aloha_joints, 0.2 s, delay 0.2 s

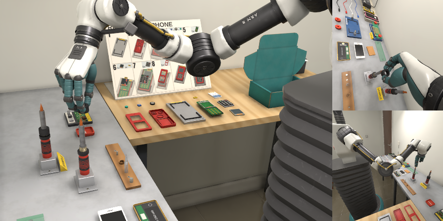R joints 32 40 93 60 -91 -27, 527 -392 219, 0 0 -100, 82 58 0, 18, tips 15 30 124, 24 64 125, 6 64 125, -10 43 56, -22 42 50. Torso joints 399. Base. Camera 830 370 583, -53 -74 -42, -82 57 3
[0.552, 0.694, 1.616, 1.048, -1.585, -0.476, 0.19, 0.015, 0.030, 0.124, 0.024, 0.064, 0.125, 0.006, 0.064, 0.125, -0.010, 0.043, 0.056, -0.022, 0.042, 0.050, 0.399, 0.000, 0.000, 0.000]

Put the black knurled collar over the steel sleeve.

[0.699, 0.597, 1.374, 1.087, -1.719, -0.872, 0.04, 0.016, 0.041, 0.121, 0.023, 0.057, 0.123, 0.006, 0.059, 0.123, -0.010, 0.044, 0.055, -0.021, 0.041, 0.051, 0.399, 0.000, 0.000, 0.000]
